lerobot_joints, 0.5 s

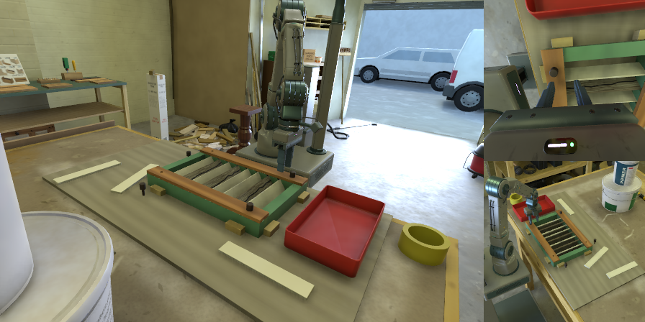R joints -42 7 -8 127 1 46 -57, 358 203 107, 1 0 -100, 100 0 1, 38. Torso joints 503. Base. Camera 1097 546 463, -76 -52 -40, -58 81 4
{"j1.pos": -41.6, "j2.pos": 6.7, "j3.pos": -7.6, "j4.pos": 127.4, "j5.pos": 0.7, "j6.pos": 45.8, "j7.pos": -56.6, "grip.pos": 35, "t1.pos": 502.8, "forward.pos": 0.0, "left.pos": 0.0, "turn_left.pos": 0.0}

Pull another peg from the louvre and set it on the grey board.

{"j1.pos": -44.1, "j2.pos": 8.8, "j3.pos": -5.3, "j4.pos": 129.6, "j5.pos": 1.0, "j6.pos": 41.5, "j7.pos": -52.2, "grip.pos": 35, "t1.pos": 502.8, "forward.pos": -0.1, "left.pos": 0.0, "turn_left.pos": 0.0}
